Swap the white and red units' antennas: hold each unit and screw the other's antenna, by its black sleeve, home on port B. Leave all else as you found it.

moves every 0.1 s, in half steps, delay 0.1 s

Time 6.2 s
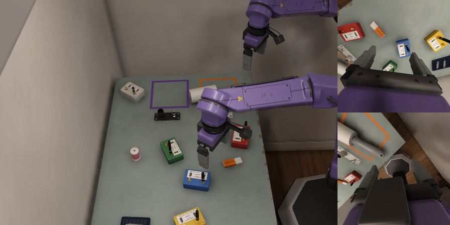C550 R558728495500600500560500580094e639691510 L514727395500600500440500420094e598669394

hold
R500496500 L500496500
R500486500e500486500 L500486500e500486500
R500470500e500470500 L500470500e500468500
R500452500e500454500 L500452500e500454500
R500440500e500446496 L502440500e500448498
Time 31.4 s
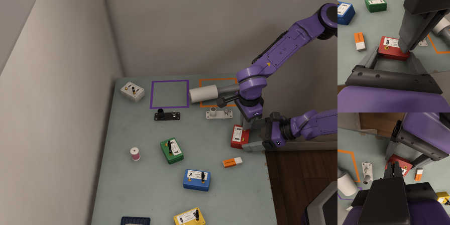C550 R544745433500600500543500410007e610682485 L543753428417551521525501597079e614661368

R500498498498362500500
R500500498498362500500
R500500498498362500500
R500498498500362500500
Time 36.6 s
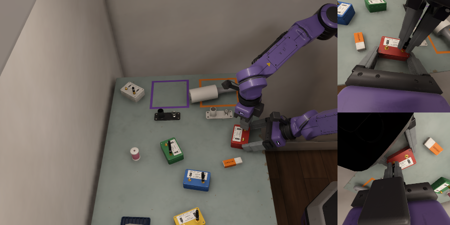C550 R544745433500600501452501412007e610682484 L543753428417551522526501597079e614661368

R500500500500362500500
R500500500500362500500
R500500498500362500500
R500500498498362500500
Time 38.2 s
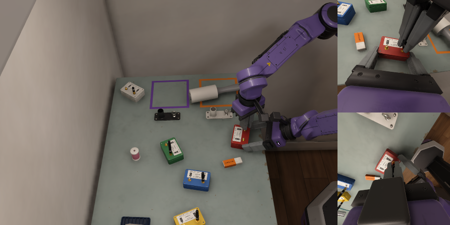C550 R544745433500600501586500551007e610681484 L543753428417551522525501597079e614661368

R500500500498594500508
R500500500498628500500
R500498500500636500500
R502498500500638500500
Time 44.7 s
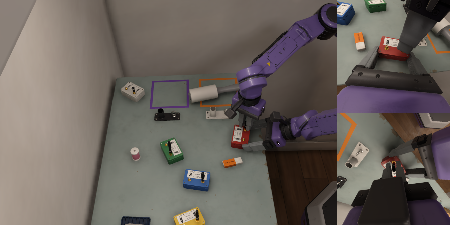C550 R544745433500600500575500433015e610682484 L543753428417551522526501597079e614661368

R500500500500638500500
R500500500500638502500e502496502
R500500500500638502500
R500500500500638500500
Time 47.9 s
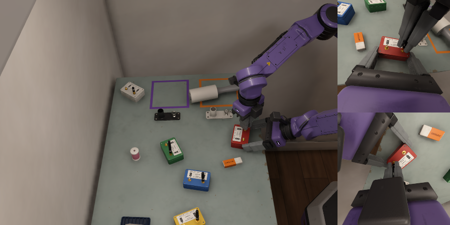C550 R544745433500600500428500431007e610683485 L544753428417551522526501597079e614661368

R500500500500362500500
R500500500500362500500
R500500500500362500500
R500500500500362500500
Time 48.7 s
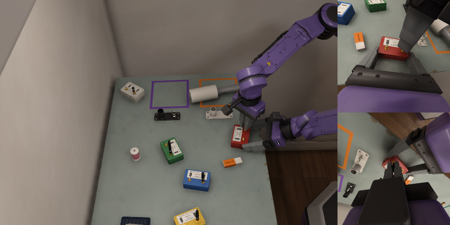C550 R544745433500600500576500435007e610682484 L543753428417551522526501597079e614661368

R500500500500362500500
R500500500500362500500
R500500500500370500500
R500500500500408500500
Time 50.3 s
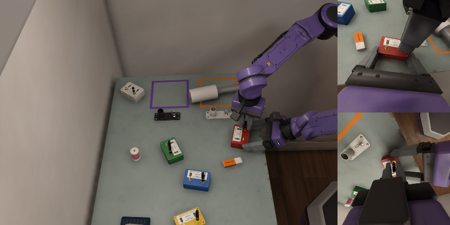C550 R544745433500600500587500450015e610682484 L543753428417551522526501597079e614661368

R500500500500638500500
R500498500500638500500
R502498500500638500500
R500500500500638500500
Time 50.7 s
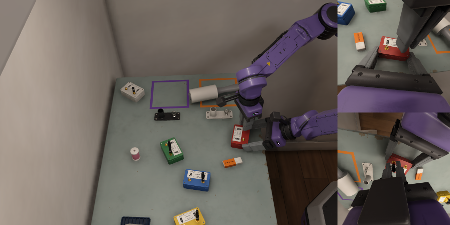C550 R544745433500600500521500402015e610682484 L543753428417551522526501597079e614661368

R500500500500638500500
R500500500500638500500
R500500500500638500500
R502500500500638500500
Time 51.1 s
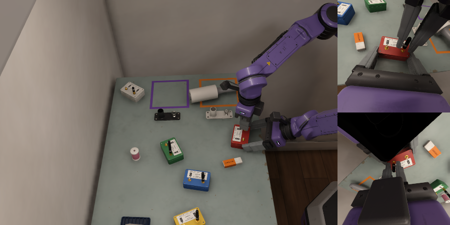C550 R544745433500600500442500419015e610682485 L543753428417551522526501597079e614661368

R500500500500638500500
R500500500500638500500
R500500500500638500500
R500500500500638500500
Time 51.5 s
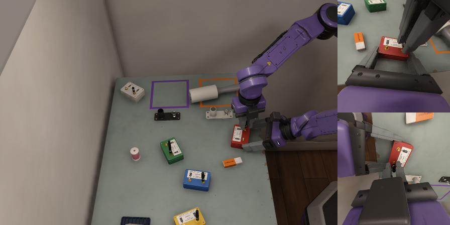C550 R544745433500600500401500488015e610682485 L543753428417551522526501597079e614661368

R500500500500638500500
R500500500500630498500
R500500500500592498500
hold
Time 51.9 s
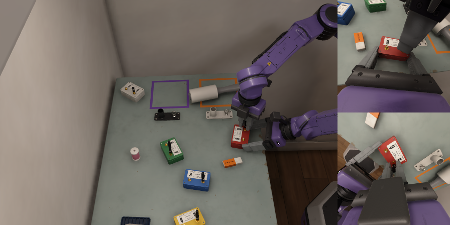C550 R544745433500600500424500565015e609683485 L543753428417551522526501597079e614661368

R500500500500514500500
R500500500500502500484
hold
hold
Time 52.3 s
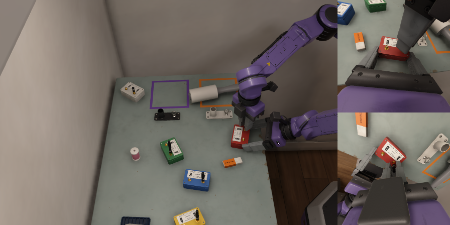C550 R544745433500600500439500579008e609683485 L543753428417551522526501597079e614661368

hold
R500500500500492502500
R500500500500454502500
R500500500500410500500
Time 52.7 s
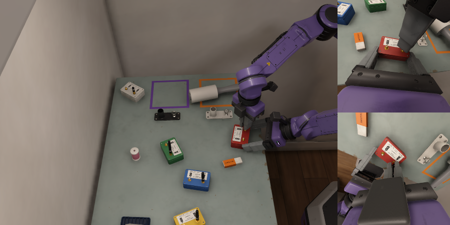C550 R544745433500600500437500578007e609683485 L543753428417551522526501597079e614661368

R500500500500376500500
R500500500500366500500
R500498500500362500500
R500500500500362500500
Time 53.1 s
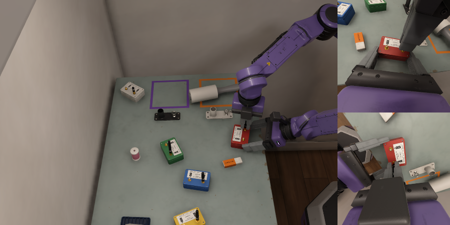C550 R544745433500600500402500517007e609683485 L543753428417551522526501597079e614661368

R500500500500362500500
R500498500500362502500
R500498500500362500500
R500500500500362500500
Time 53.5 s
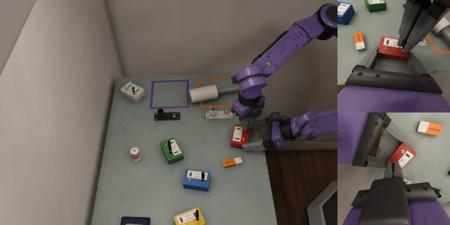C550 R544745433500600500421500439007e609682485 L543753428417551522526501597079e614661368

R500500500500362500500
R500498500500362500500
R500498500500362500500
R500500500500362500500
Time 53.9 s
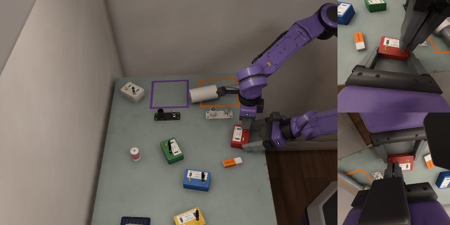C550 R544745433500600501492501400007e610682485 L543753428417551522526501597079e614661368

R500500500500362500500
R500500500500362500500
R500498500500362500500
R500498500500362500500
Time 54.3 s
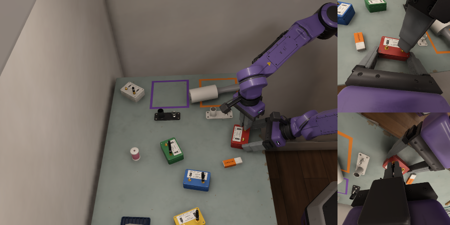C550 R544745433500600501569501427007e610682485 L543753428417551522526501597079e614661368

R500498500500362500500
R500500500500362500500
R500500498500362500500
R500500498500370500500
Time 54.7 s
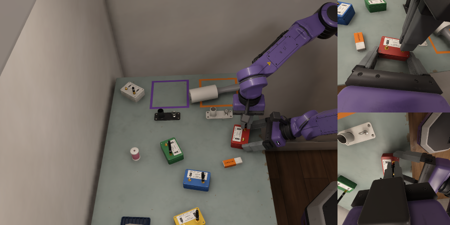C550 R544745433500600500600500502007e610681485 L543753428417551522526501597079e614661368

R500500498500408500500
R500500500500452500500
hold
hold
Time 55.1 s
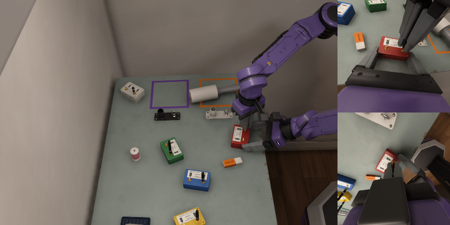C550 R544745433500600500586500551007e610681485 L543753428417551522526501597079e614661368

hold
R500500500500546500510
R500500500500594500508
R500500500500628500500
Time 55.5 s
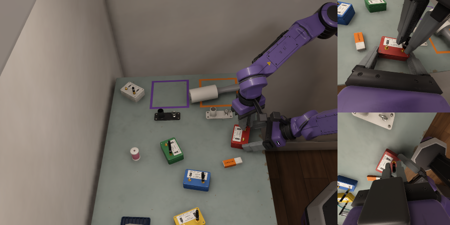C550 R544745433500600500592500539017e610681485 L543753428417551522526501597079e614661368

R502498500500636500500
R502498500500638500500
R500500500500638500500
R500500500500638500500
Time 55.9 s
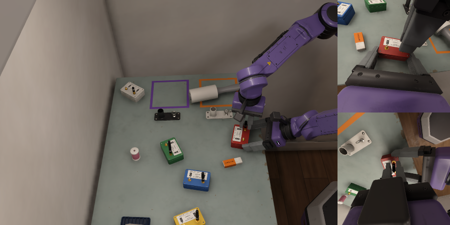C550 R544744433500600500591500460015e610682485 L543753428417551522526501597079e614661368

R500500500500638500500
R500500500500638500500e502496498
R500500500500638500500
R500500500500638500500
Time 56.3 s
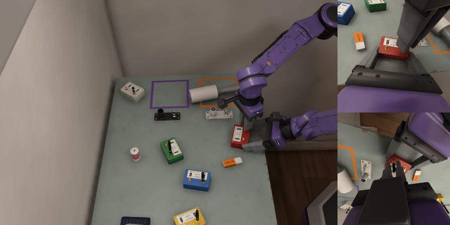C550 R544745433500600500531500405015e610682485 L543753428417551522526501597079e614661368

R500500500500638500500
R500500500500638500500
R500500500500638500500
R500500500500638500500
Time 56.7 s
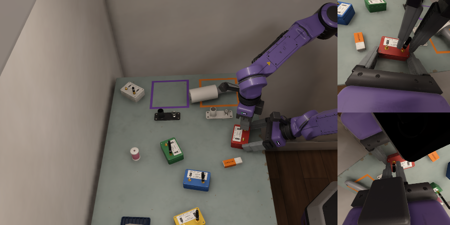C550 R544745433500600500451500413015e610682485 L543753428417551522526501597079e614661368

R500500500500638500500
R500500500500638500500
R500500500500638500500
R500500500500638500500
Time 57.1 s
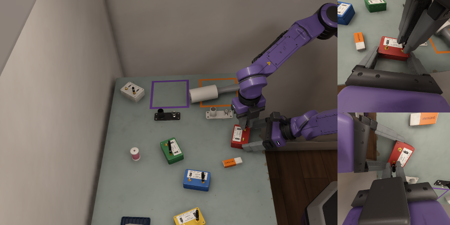C550 R544744433500600500402500478015e610682485 L543753428417551522526501597079e614661368

R500500500500638500500
R500500500500638500500
R502500500500630500500
R502500500500592500500
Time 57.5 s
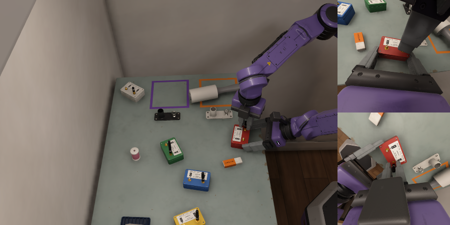C550 R544745433500600500418500557015e610683485 L543753428417551522526501597079e614661368

hold
hold
R500500500500502500485
hold
